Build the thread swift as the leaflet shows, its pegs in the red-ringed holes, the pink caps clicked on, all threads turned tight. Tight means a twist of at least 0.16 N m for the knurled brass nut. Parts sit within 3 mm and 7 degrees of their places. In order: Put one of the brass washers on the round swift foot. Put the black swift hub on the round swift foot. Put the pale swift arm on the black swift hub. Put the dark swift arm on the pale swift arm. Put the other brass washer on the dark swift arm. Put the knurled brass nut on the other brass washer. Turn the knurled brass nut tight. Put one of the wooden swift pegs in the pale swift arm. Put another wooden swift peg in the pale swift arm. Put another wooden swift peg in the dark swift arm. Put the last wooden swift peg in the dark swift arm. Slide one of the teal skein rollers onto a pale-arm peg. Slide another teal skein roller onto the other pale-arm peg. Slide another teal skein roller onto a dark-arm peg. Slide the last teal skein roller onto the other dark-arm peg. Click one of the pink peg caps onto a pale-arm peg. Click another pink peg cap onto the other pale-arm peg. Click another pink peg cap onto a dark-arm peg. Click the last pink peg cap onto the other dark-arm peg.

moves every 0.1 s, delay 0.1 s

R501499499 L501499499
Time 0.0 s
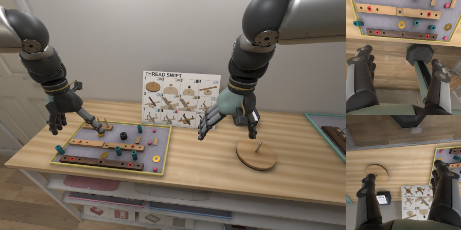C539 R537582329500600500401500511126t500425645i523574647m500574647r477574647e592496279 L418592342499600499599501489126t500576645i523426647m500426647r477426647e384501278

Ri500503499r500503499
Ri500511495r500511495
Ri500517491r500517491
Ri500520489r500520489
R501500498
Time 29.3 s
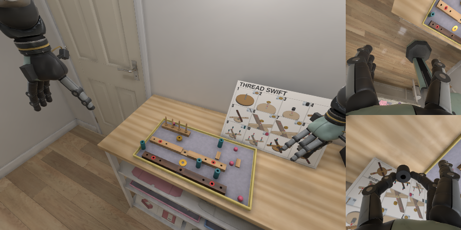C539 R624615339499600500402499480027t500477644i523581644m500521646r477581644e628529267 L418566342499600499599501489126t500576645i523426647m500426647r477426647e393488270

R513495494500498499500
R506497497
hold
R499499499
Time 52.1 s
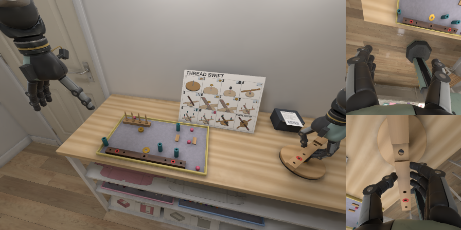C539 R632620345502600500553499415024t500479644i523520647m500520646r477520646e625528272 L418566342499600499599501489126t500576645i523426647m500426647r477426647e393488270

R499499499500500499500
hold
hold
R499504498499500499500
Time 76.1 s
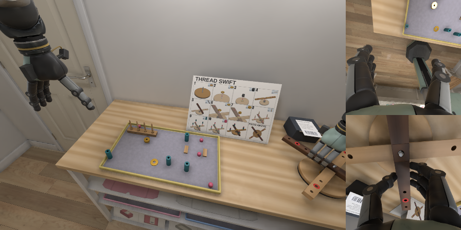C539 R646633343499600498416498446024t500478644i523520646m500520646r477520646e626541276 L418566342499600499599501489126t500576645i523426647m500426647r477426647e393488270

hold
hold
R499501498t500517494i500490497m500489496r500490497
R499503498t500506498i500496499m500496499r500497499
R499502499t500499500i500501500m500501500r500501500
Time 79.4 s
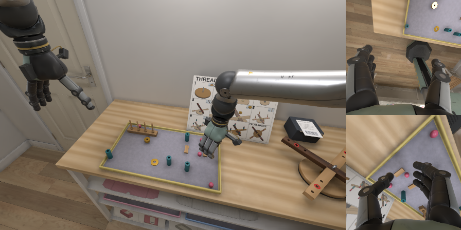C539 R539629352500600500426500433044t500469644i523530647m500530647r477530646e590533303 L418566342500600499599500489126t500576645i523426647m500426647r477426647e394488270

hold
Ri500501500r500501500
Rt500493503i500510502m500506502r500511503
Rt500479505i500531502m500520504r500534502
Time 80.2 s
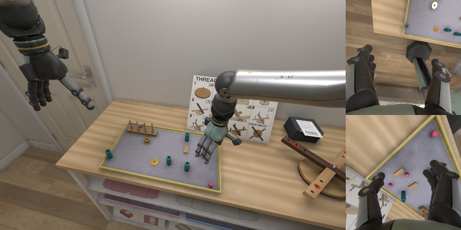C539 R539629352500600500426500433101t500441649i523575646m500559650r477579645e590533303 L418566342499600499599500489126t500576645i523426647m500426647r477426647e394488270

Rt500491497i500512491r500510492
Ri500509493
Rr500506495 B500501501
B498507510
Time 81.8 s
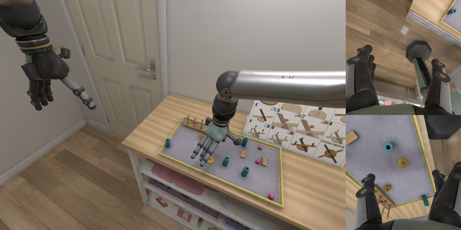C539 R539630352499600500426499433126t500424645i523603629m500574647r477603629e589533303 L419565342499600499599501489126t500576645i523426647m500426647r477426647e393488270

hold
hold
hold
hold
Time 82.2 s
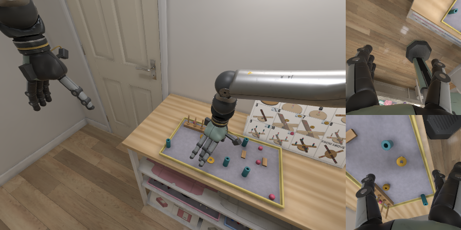C539 R539629352500600500426500433126t500424645i523603629m500574647r477603629e590533303 L418566342500600499599500489126t500576645i523426647m500426647r477426647e394488270

hold
R501508499t500503500m500498500
R502517499t500506500m500494500
R503522499t500509500m500491500
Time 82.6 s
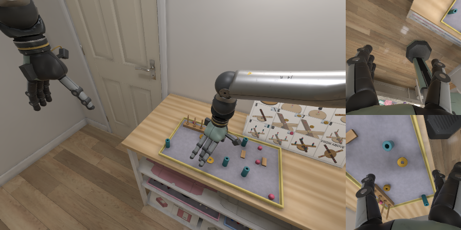C539 R539631352500600500426500433126t500425645i523603629m500573647r477603629e589533303 L418566342499600499599500489126t500576645i523426647m500426647r477426647e394488270

R503522499t500511500m500490500
R502517499t500511500m500490500
R501511499t500509500m500489500
R501505499t500507500m500489500
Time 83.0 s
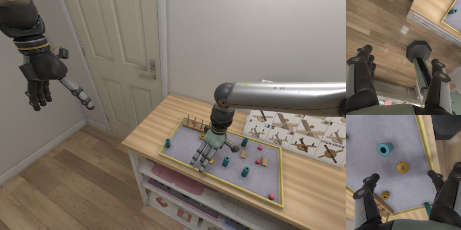C539 R540640352500600500426500433108t500436645i523603629m500562647r477603629e589539305 L418566342499600499599500489126t500576645i523426647m500426647r477426647e394488270

Rt500506500m500489500
Rt500506500m500489500
R500499499t500507500m500489500
Rt500508500m500489500
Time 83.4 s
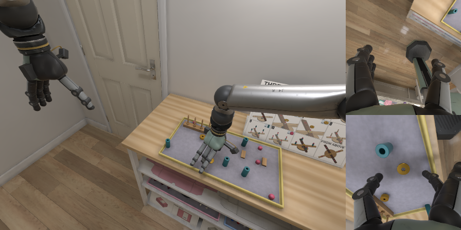C539 R540642352500600500426500433088t500443646i523603629m500549647r477603629e590540305 L418566342500600499599500489126t500576645i523426647m500426647r477426647e394488270

Rt500508500m500489500
Rt500509500m500488500
R501500499t500509499m500488499
Rt500509499m500495499
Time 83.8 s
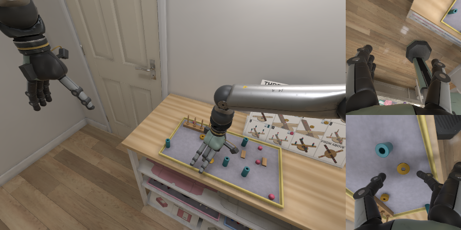C539 R540642352500600500426500433067t500451646i523603629m500536647r477603629e590540305 L418566342500600499599500489126t500576645i523426647m500426647r477426647e394488270

R501499499t500508500m500495500
Rt500509500
Rt500510500
Rt500504500m500499500
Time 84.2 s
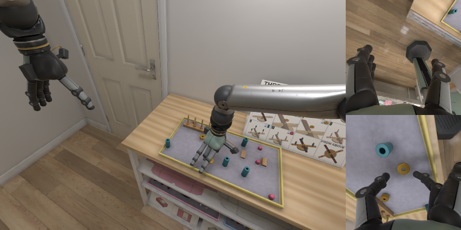C539 R540642352500600500426500433051t500460645i523603629m500529647r477603629e590540305 L418566342500600499599500489126t500576645i523426647m500426647r477426647e394488270

Rt500507499i500499501m500488497r500499501
Rt500501500i500499500m500499500r500500499
Rt500504500m500501500
Rt500504500i500501499
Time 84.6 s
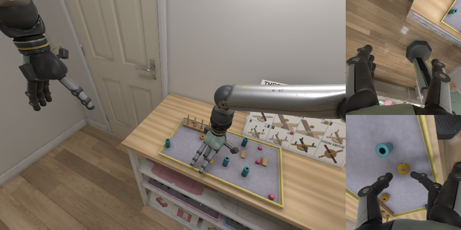C539 R540642352500600500426500433038t500467645i523602630m500522645r477602630e590540305 L418566342500600499599500489126t500576645i523426647m500426647r477426647e394488270

Ri500504496r500504497
Ri500504496r500504496
Ri500504496
Rr500501499
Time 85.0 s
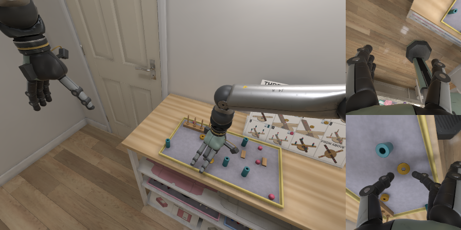C539 R540642352500600500426500433039t500470645i523600631m500527646r477602630e590540305 L418566342499600499599500489126t500576645i523426647m500426647r477426647e394488270

R500500499
R500506499
R500514498
R500516498
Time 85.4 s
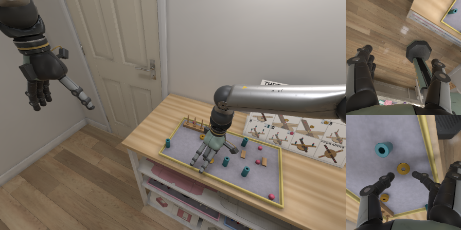C539 R540643353500600500426500433039t500471645i523600631m500527646r477603629e589541305 L418566342500600499599500489126t500576645i523426647m500426647r477426647e394488270

R500512499
R501507499
hold
hold
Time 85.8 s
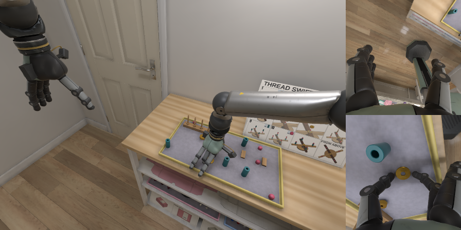C539 R539648352500600500426500433039t500471645i523600631m500527646r477603629e589544306 L418566342499600499599500489126t500576645i523426647m500426647r477426647e394488270

hold
Ri500503498
R501503498t500504500m500496500
Rt500507500m500493500
Rt500511500m500489500
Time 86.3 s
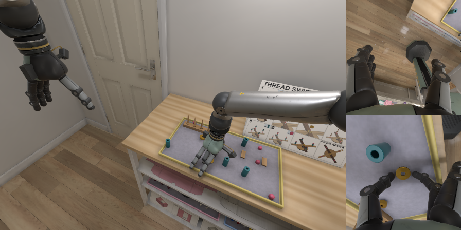C539 R539648353500600500426500433039t500471645i523601630m500527646r477603629e589544306 L418566342500600499599500489126t500576645i523426647m500426647r477426647e394488270

Rt500512500m500489500
R500503498t500502500m500498500
Rt500505498i500497503m500494497r500497503
Ri500494505m500494497r500495505
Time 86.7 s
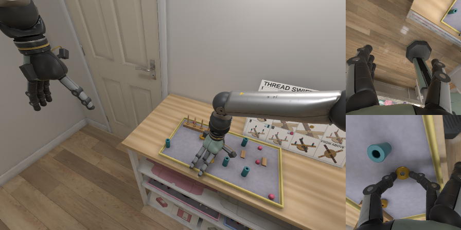C539 R540648353500600501426501433025t500477645i523603629m500520647r477603629e589544306 L418566342499600499599500489126t500576645i523426647m500426647r477426647e394488270

Rt500507498m500491498
hold
Rt500508498i500495503m500491498r500497502
Ri500494504m500491497r500497503
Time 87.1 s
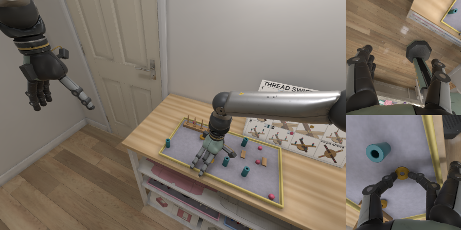C539 R539648353500600501426500433022t500478644i523597634m500517645r477598633e589544306 L418566342500600499599500489126t500576645i523426647m500426647r477426647e394488270

R501499498t500507498i500493505m500491497r500496503
R502494499t500507499i500495504m500490497r500494504
R505486500t500507498i500494504m500489496
R509479502500501500500t500508497i500495503m500487495r500494504
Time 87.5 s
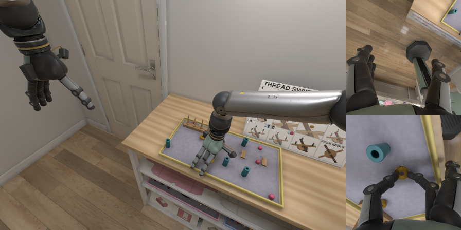C539 R540647352500600500426500433017t500481644i523590639m500515645r477594636e589543306 L418566342500600499599500489126t500576645i523426647m500426647r477426647e394488270

R519474505500502500500t500509497m500486495r500493504e507483494
R530470508500503500500t500510497i500495502m500485494r500493504
R541470508500504500500i500495503r500494503
R551472505500506500500t500510496i500494503r500494503
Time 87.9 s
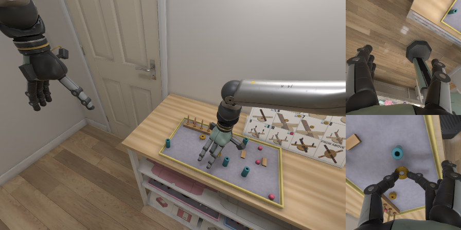C539 R548636355500600500424500435017t500481644i523585642m500515645r477586641e593537303 L418566342500600499599500489126t500576645i523426647m500426647r477426647e394488270

R557478500500507500500i500495502r500494503
R559484494500507500500
R559488491500507500500e528495478
R560489491500508500500e525495478
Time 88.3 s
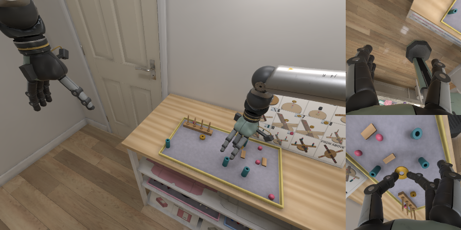C539 R571627356500600500418500442017t500481644i523578645m500515645r477580644e606532293 L418566342500600499599500489126t500576645i523426647m500426647r477426647e393488270

R560489491500508500500e522497479
R560489491500508499500
R560489492500508499500
R560489492500508500500
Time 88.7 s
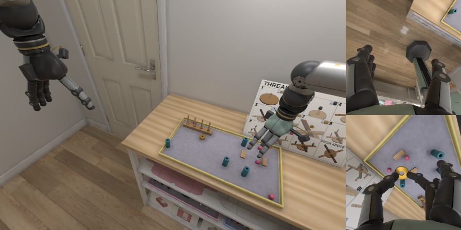C539 R598622353500600500412500452017t500481644i523578645m500515645r477579645e617530283 L418565342500600499599500489126t500576645i523426647m500426647r477426647e393488270

R558490491500507500500
R555490491500507499500
R547491493500506499500e502498497
R537492494500505500500e499497500
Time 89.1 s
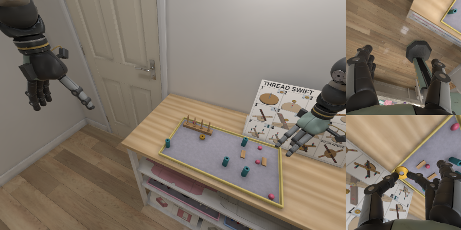C539 R624618349499600500407500463017t500481644i523578645m500515645r477579645e623531276 L418565342499600499599501489126t500576645i523426647m500426647r477426647e393488270

R526494496500504500500
R515496497500502499500
R507497498
hold
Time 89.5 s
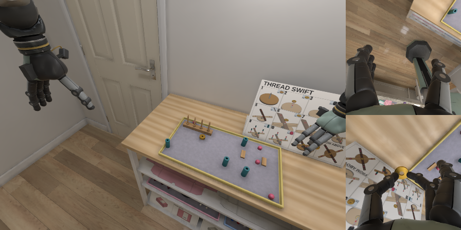C539 R636616348499600500405499468017t500481644i523578645m500515645r477579645e623530276 L418565342499600499599501489126t500576645i523426647m500426647r477426647e393488270

hold
hold
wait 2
R498499499
hold
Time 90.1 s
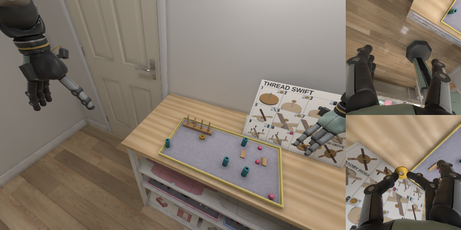C539 R637615348500600500405500468017t500481644i523578645m500515645r477579645e623530276 L418565342499600499599501489126t500576645i523426647m500426647r477426647e393488270

hold
R499499499
hold
B500500499
B502494491
B504484476
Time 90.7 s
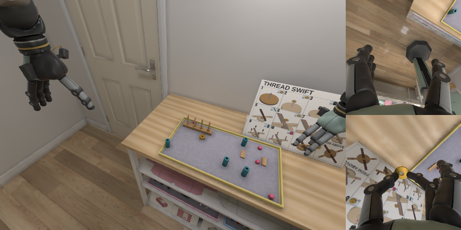C539 R637615348500600500405500468017t500481644i523578645m500515645r477579645e623530276 L418565342499600499599501489126t500576645i523426647m500426647r477426647e393488270

B507473460
B508465446
B509459438
B510458436
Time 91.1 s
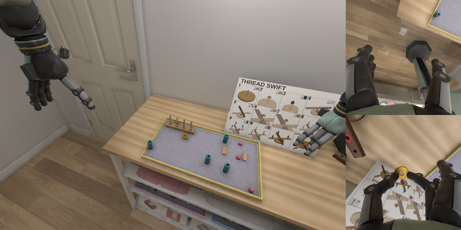C539 R638615348500600500405500468017t500481644i523578644m500515645r477579645e625530276 L419566342500600499599500489126t500576645i523426647m500426647r477426647e396488270

B510460438
B508465446
B506473459
B504484474
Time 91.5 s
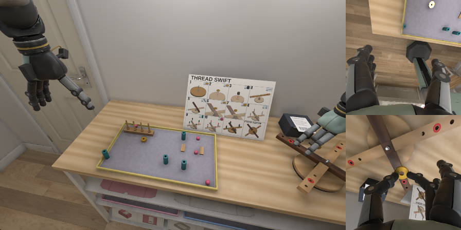C539 R636616348499600500405499468017t500481644i523578644m500515645r477579645e622530275 L418565342499600499599501489126t500576645i523426647m500426647r477426647e392488269

hold
hold
hold
hold
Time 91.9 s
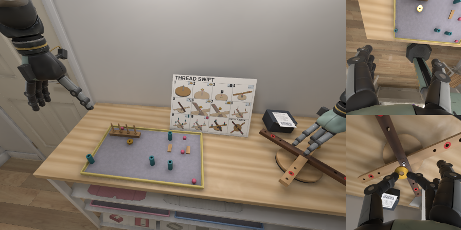C539 R636615348500600500405500468017t500481644i523578644m500515645r477579645e622530276 L417565342499600499599501489126t500576645i523426647m500426647r477426647e392488270

hold
hold
hold
hold
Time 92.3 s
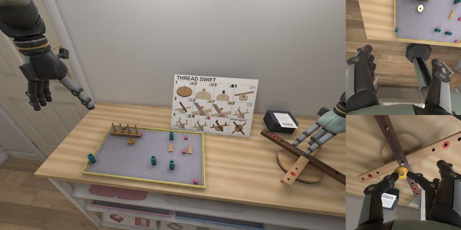C539 R637616348500600500405500468017t500481644i523578644m500515645r477579645e623530276 L418565342499600499599501489126t500576645i523426647m500426647r477426647e393488270

hold
R497507497501500500500
R498515496
R499518495501500500500
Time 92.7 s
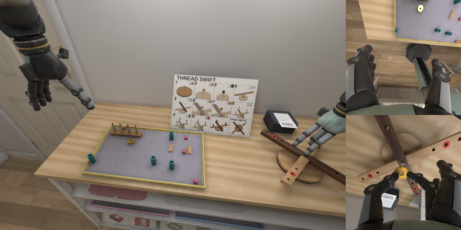C539 R637617348500600501405500468017t500481644i523578644m500515645r477579645e624531275 L418565342499600499599500489126t500576645i523426647m500426647r477426647e394488270

R498515496
R498511497501501500500
R499507499
R499503499
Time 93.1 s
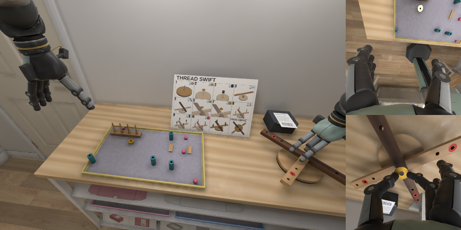C539 R636624347500600502405500469017t500481644i523578644m500515645r477579645e626534273 L418565342499600499599501489126t500576645i523426647m500426647r477426647e393488270

hold
hold
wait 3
R500499498
R501499498
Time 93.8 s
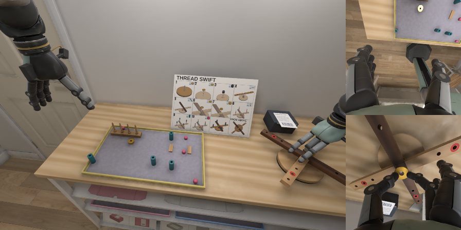C539 R636625347500600502405500469017t500481644i523578644m500515645r477579645e627535273 L418565342499600499599501489126t500576645i523426647m500426647r477426647e393488270

hold
hold
hold
R499500499
R499502499
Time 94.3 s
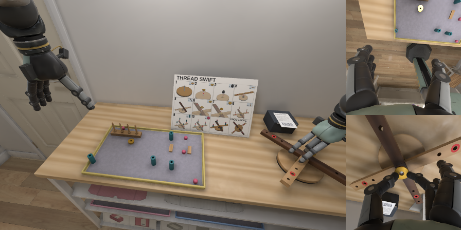C539 R636625346500600502405500469017t500481644i523578644m500515645r477579645e627535273 L418565342499600499599501489126t500576645i523426647m500426647r477426647e393488270

R499504499
R499505499
R499506499
R499506499
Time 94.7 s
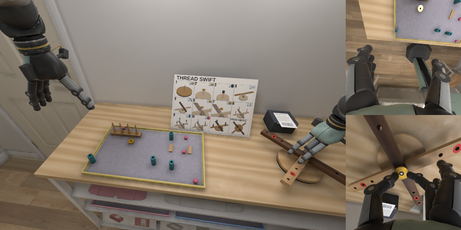C539 R636627346500600502405500469017t500481644i523578644m500515645r477579645e627536273 L418565342499600499599501489126t500576645i523426647m500426647r477426647e393488270

R499505499
R499504499
hold
hold
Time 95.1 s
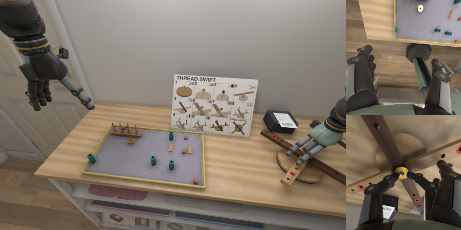C539 R636629347500600502405500469017t500481644i523578644m500515645r477579645e627537274 L418565342499600499599501489126t500576645i523426647m500426647r477426647e393488270

R500502499
hold
R500501499
R500498499
R500495498
